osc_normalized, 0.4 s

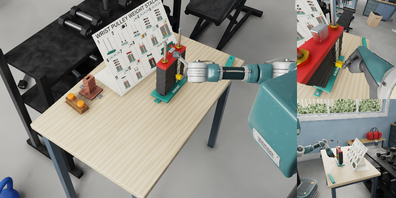R 591 -5 99, 39 22 -89, 49 -87 0, 0, tips 9 57 116, 20 33 117, 7 46 63, -10 43 56, -22 42 51. Base. Camera -264 581 1108, 60 -29 -75, -44 -90 0

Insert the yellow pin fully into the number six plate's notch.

[0.000, 0.004, -0.002, 0.000, 0.000, 0.000, 1.00, -0.035, -0.171, 0.121, -0.042, 0.180, 0.156, -0.001, 0.011, -0.013, 0.001, 0.005, -0.011, -0.002, 0.006, -0.012, 0.003, 0.003, 0.004]
